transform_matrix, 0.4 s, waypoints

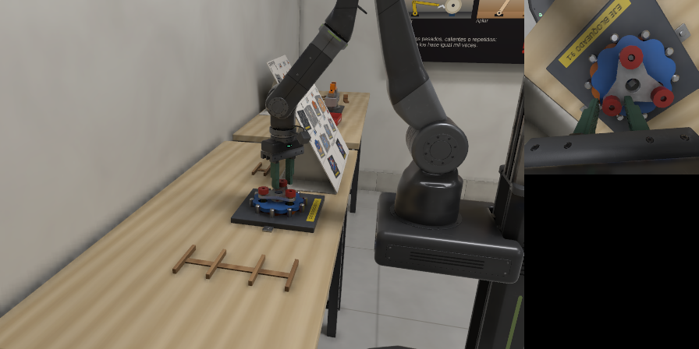R 425 -32 68, 0 -1 -100, 58 81 0, 37. Base. Camera 184 1013 494, 26 -90 -35, -96 -27 0
matrix: -0.814 0.581 0.001 0.425 0.581 0.814 -0.007 -0.032 -0.005 -0.005 -1.000 0.068; gripper: 0.037
base: 0.000 0.000 0.000

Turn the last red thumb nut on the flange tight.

matrix: -0.912 0.409 0.001 0.424 0.409 0.912 -0.006 -0.032 -0.003 -0.006 -1.000 0.069; gripper: 0.018
